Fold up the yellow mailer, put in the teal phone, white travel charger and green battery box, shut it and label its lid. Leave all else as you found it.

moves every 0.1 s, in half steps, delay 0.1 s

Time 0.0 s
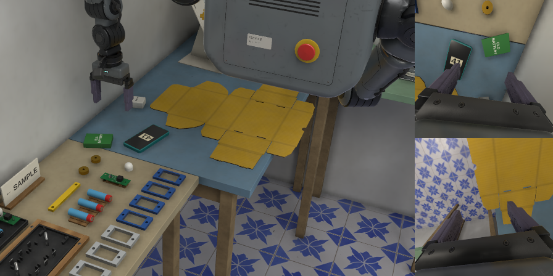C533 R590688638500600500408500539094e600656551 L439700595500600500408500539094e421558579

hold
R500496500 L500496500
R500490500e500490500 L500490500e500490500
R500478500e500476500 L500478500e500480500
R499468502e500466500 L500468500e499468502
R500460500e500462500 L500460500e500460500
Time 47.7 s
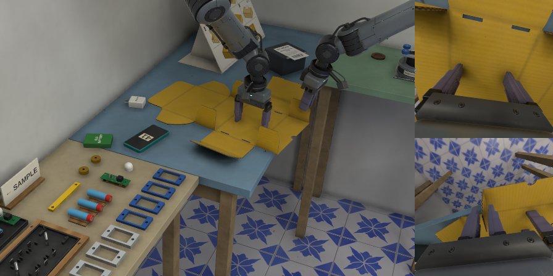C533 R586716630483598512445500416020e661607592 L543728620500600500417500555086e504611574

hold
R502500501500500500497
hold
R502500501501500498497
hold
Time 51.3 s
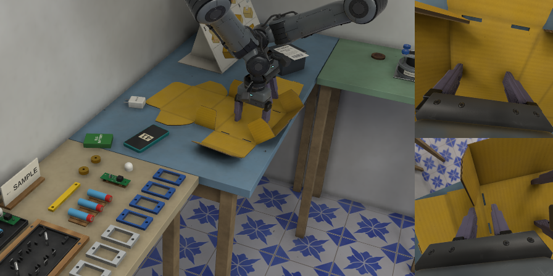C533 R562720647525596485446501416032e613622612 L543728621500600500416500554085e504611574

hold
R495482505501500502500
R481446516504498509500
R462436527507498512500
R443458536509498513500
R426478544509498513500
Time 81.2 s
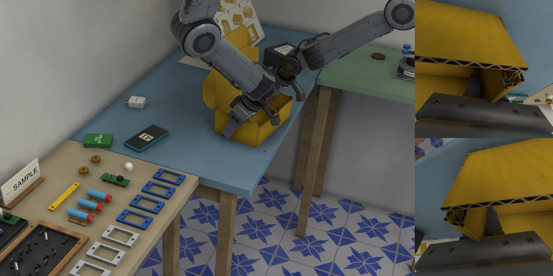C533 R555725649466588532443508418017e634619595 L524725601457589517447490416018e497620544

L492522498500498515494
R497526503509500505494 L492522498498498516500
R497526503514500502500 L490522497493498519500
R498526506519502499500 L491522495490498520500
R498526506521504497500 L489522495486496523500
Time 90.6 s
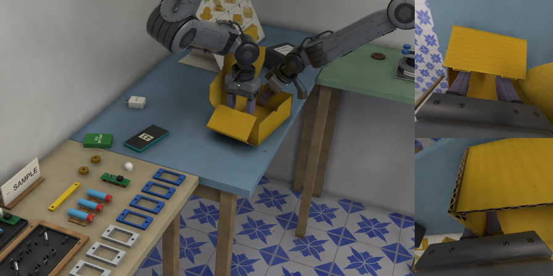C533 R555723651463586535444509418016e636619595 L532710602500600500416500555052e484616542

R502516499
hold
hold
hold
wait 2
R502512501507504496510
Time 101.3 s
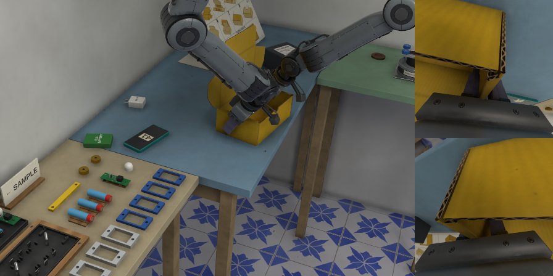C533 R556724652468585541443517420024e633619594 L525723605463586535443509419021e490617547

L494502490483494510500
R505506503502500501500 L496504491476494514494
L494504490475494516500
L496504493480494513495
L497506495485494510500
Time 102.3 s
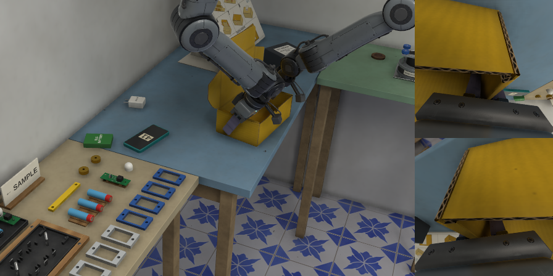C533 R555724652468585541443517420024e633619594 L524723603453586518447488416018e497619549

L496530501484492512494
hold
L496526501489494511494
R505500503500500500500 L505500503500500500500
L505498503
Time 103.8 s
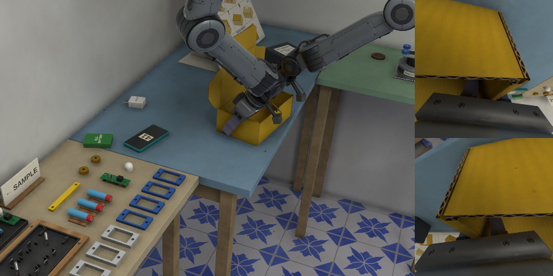C533 R556724652468586541443517420024e633619594 L524724604450586513449483416023e500619550

L494522498
L494524498
L492526498
hold
L492524498
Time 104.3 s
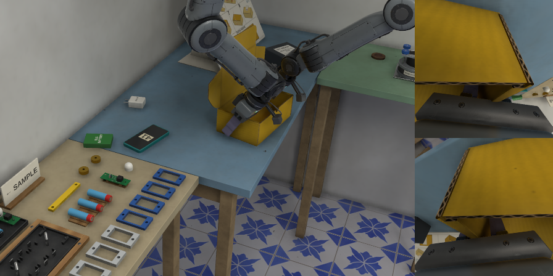C533 R556724652468586540443517420024e634619594 L524725603451586513449483416023e501619550

hold
hold
R500500500502500501516 L492522498499498510517
hold
hold
hold
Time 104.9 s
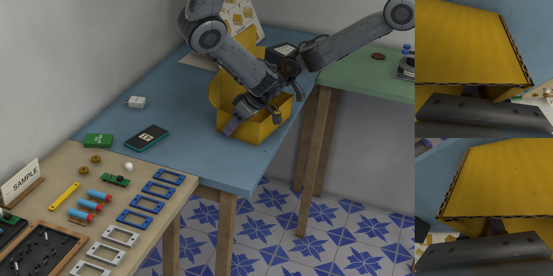C533 R556724652468586541443517420031e634619594 L524725603451587512449483416030e501619550

hold
hold
L492520500501498511500
R502502501
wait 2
R503494497491500504500 L493514504506500508500
R504480486473496509500 L496502507516502500500
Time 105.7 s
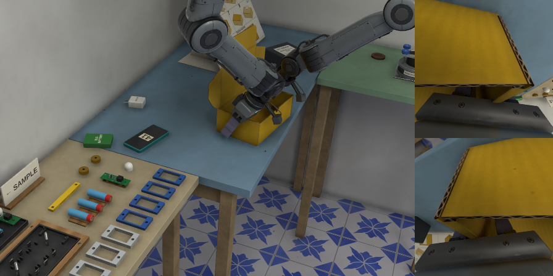C533 R556724652468586540443516419040e634619594 L524725603452587512449483416040e501619550

R506474487470494511500 L500488506520504495500
R500484494 L508476502513504491500
L513474499507502489500
L506484500
hold
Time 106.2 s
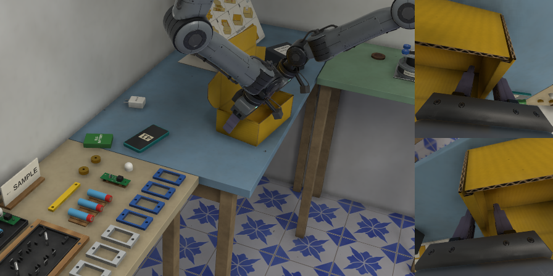C533 R557720650462589526445500417040e639618595 L526720604460589522446496416040e493618546

hold
hold
hold
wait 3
R510472492 L510474492502500499500
R523444485 L523444485503502497500
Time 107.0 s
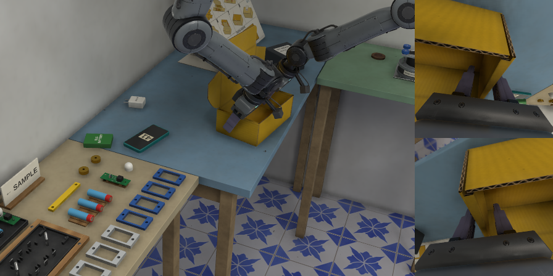C533 R557719650462589526445500417040e639618595 L526719604459589522446496416040e492618546

R530434481498502499500 L527436478503504497500
R527436484497502497500 L524438481501502496500
R515440492492500490500 L514440487493500488500
R504448499486500482500 L505446495487500480500
R498468501490500485500 L496468499492500485500
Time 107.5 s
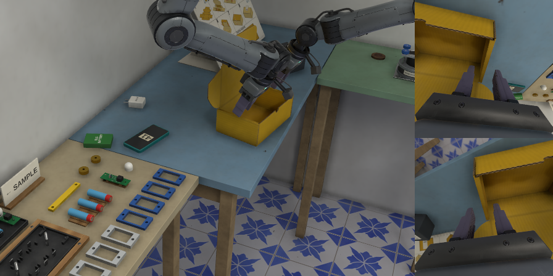C533 R563702646467592522444500417040e650613590 L532702600467592521444500417040e483616544

hold
R502500501
R500500500
hold
hold
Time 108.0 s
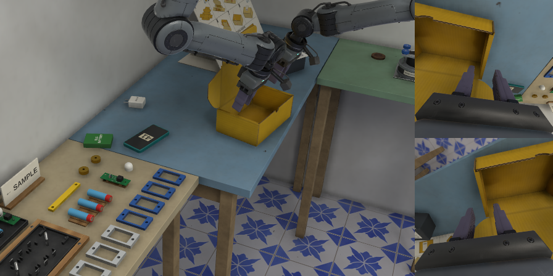C533 R563699646472594519444500417040e649613590 L532699600472594519444500417040e482616538

L500500500 B500500496
B501500484
B501500468
B502501453
B502501442
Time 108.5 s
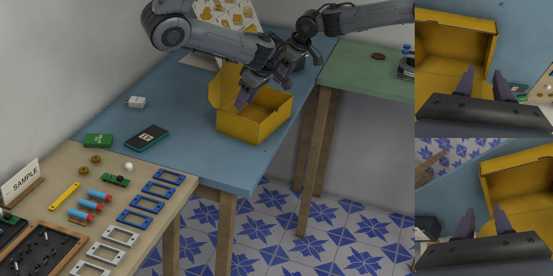C533 R568699646473594521439500421040e650613586 L534699603473594521439500421040e480616542

B502500435
B502500433
B503501436
B502501443
B502500455
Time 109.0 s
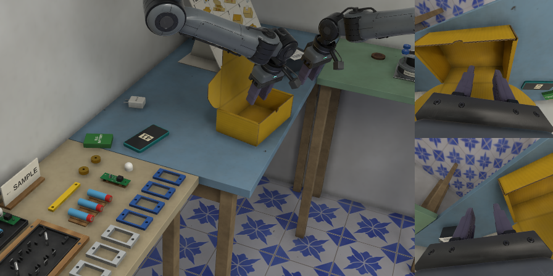C533 R588699645479594527421500438040e653613567 L545699611479594527422500438040e478616565

B501500470
B501500486
hold
hold
hold
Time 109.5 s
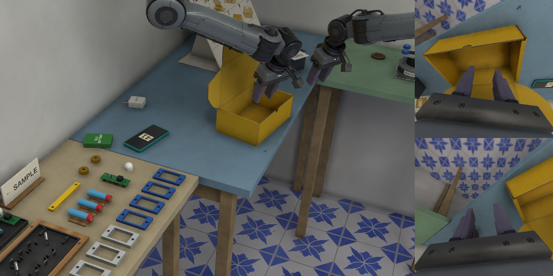C533 R594699644481594528417500445040e653613559 L548699613481594529417500444040e479616575

hold
hold
R493500517501470488500 L471500468493514502540
R489500534500440477500 L440498436487528503540
R484500543498430475500 L425498426487534503540
R485500540498428477500 L428498427487534503540
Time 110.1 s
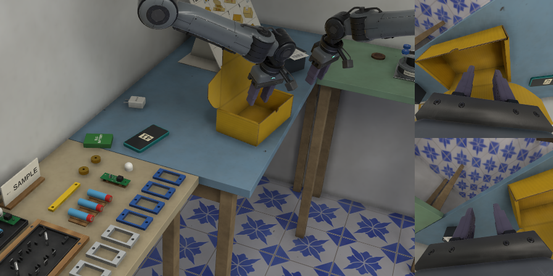C533 R593699647483596524431507428040e655615568 L542699606483595526412497453040e471613571

R489500541498428477500 L428500429485534502540
R487500540497428479500 L422502436485534502540
R485500540494428482500 L414504448487534501528e430448461
R487498540492428483500 L409506461487534501500e433442464
R487498540492428485500 L404508481487534501500e440442468
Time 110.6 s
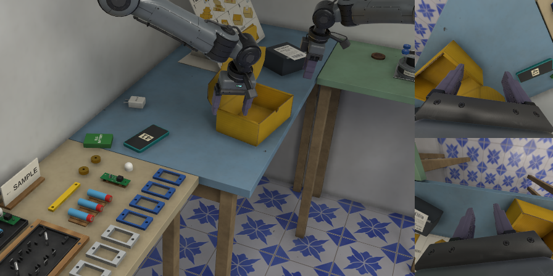C533 R590699658491599513496513401040e651618590 L520699588488598518401491486082e450601560

R488500536492428485500 L401512490488534499500e448442478
R489500532491428487500 L400516502488534499500
R488500528490432491500 L400520511488534499500
R496500515493458494500 L404526518488536497500
L407530521488536497500
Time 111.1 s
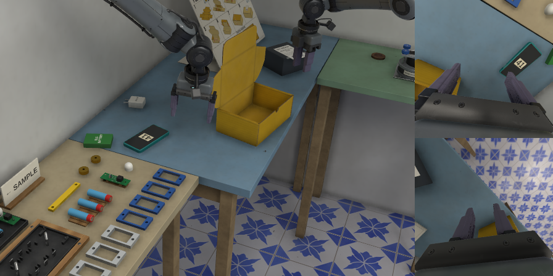C533 R587699668499600501561502421040e642616612 L493703587493599510402491520094e437586555

L409536521490534497500
R500500500 L412538528490534497500
L418538530491534495500
L431532525491532495500e501502533
L459518514494520498500
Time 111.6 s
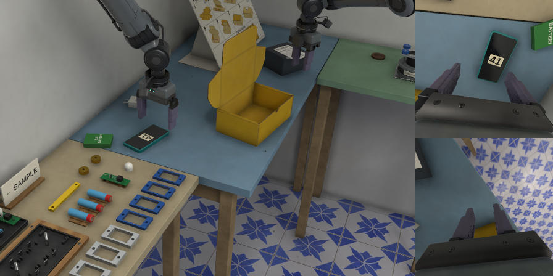C533 R586699669500600500565500424040e641616613 L468713594499600502414498552094e434583560

L486506507
hold
R500500500 L501500498500500500500
hold
hold
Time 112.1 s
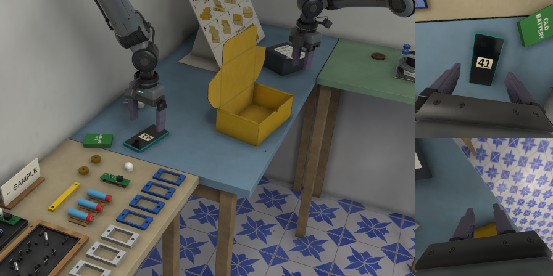C533 R587699669500600500565500424040e641616613 L463715595500600500419500559094e434583563

hold
Le502504492
Le506510477
Le509514467
Le511516466
Le511516466
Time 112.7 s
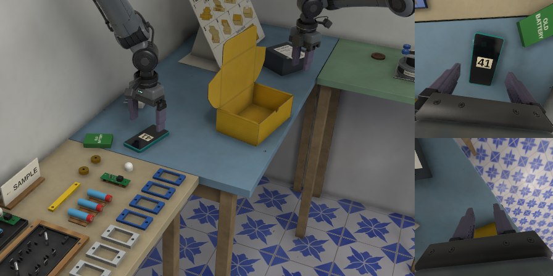C533 R586699669500600500565500424040e641616613 L463715595500600500419500559094e435585559

L502500501e513516466
Le515518467
Le518518465
Le519518466
Le521520466
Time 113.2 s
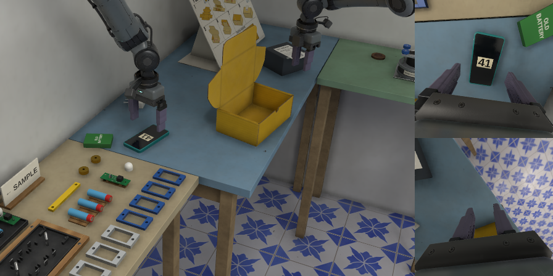C533 R587699669500600500565500424040e641616613 L463715595500600500419500559094e439589549

Le524522465
Le528522466
Le530522467
Le534524468
Le535524468
